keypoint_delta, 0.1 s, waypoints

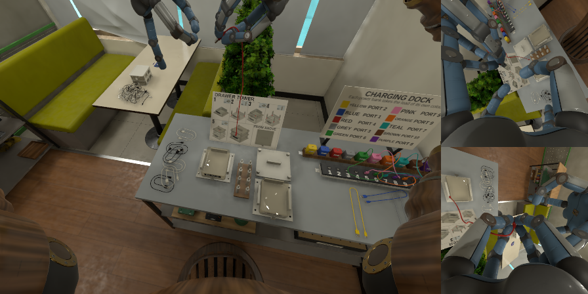R 9 194 509, -70 71 1, -48 -48 73, 11, tips 0 -16 179, 14 0 179, 1 15 179, -16 1 179. L -61 198 499, 64 77 0, 0 0 -100, 35, tips 0 28 163, 135 0 167, 0 -27 163, -136 0 165. Base. Head 0 54. Camera 886, 0 81 58, 100 0 0

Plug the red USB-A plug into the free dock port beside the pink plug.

R501500501495494508506505491t500505498i493498496m499494497r508499496 L502500501498501496499501505t500502500i510500492m500497500r491500493 B500500500 E500504
